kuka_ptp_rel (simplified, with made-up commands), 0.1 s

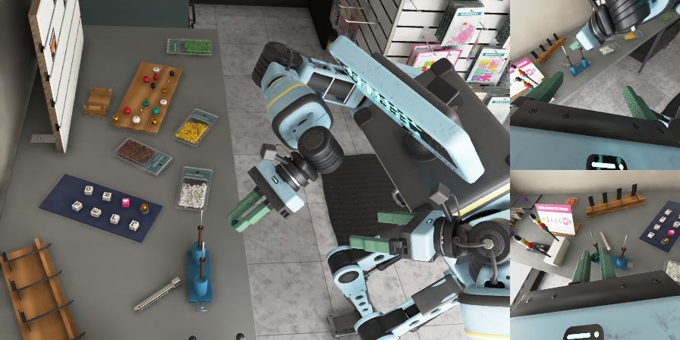R joints 147 9 -84 99 -123 83 79, 590 72 1002, 79 21 -58, 25 -97 -1, 17. L joints 115 62 -15 141 103 -84 17, 378 191 1072, 60 -62 -50, -79 -53 -30, 110. Torso joints 232. Base. Camera 830 684 1832, -27 -64 -72, -95 28 11

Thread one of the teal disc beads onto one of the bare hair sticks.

R: PTP_REL {A1 -0.26, A2 -0.36, A3 -0.15, A4 -0.97, A5 -0.24, A6 -0.46, A7 -0.46}
R: GRIP(11.7)
L: PTP_REL {A1 -0.06, A2 0.01, A3 0.00, A4 0.00, A5 -0.03, A6 0.02, A7 -0.03}
